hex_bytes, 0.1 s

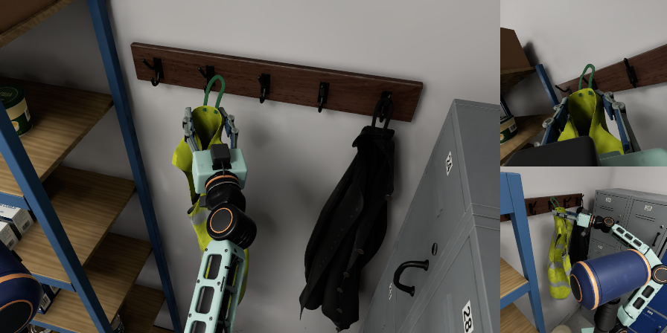R -90 517 711, -22 -12 97, 97 11 23, 63. Camera 2231, 0 68 73, 100 0 0

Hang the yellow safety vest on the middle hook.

80D8B87CD8008008009CC
